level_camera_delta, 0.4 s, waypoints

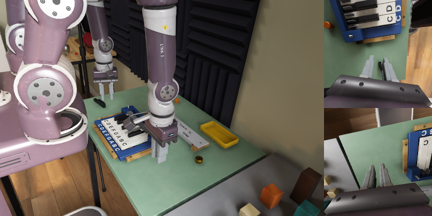R 12 462 515, 0 100 0, -55 0 84, 16. L -211 463 870, 0 100 -1, -97 0 -25, 26. Base. Camera 541, 2 50 86, 100 -5 0

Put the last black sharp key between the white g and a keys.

R500500500500500500500 L458515556501445501500 B500500500
